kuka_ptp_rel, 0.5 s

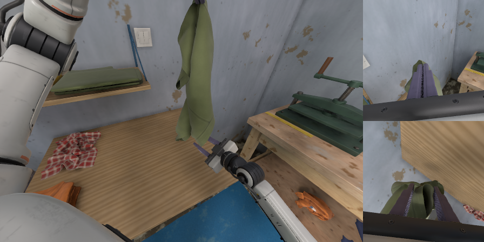R joints 32 12 -50 92 -141 32 -35, 559 136 947, 55 78 -31, -80 39 -45, 47. L joints 117 34 -61 98 54 -99 55, 573 190 1452, 94 7 -35, 8 -100 1, 2. Torso joints 400. Base. Head 26 37. Camera 148 38 1383, 72 35 -61, 44 -90 0

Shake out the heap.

R: PTP_REL {A1 -0.14, A2 0.06, A3 -0.08, A4 -0.12, A5 0.01, A6 -0.68, A7 -0.31}
R: GRIP(28.0)
L: GRIP(3.9)
